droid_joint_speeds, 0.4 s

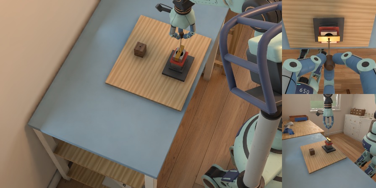R joints 1 17 103 -1 54 97, 454 -11 1029, -3 -2 -100, -12 -99 2, 13, tips 0 -14 147, 14 8 146, -13 7 147. Torso joints 286. Base. Camera -162 729 2392, 35 -30 -89, -68 -74 -2

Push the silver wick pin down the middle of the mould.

[0.00, 0.14, 0.10, 0.00, -0.24, 0.01, 1.00, 0.000, 0.000, 0.000, 0.000, 0.000, 0.000, 0.000, 0.000, 0.000, 0.000, 0.000, 0.000, 0.000]
